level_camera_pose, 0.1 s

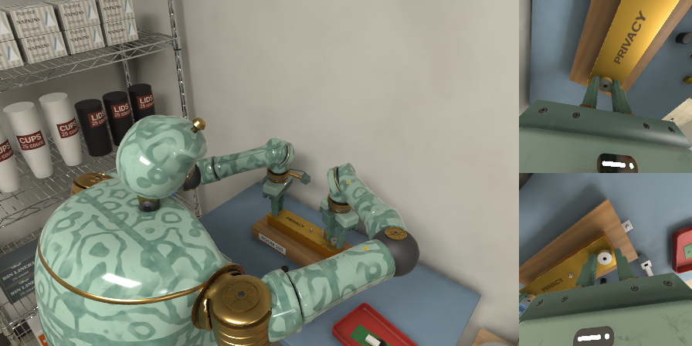R 209 764 810, 0 100 -1, 47 0 -88, 32. L 49 765 956, 0 100 0, -50 0 -87, 23. Base. Camera 1714, -1 55 84, 100 1 0
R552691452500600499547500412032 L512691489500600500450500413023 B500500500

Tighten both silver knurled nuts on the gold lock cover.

R552691453500600499580500440032 L512691489500600501450501413000
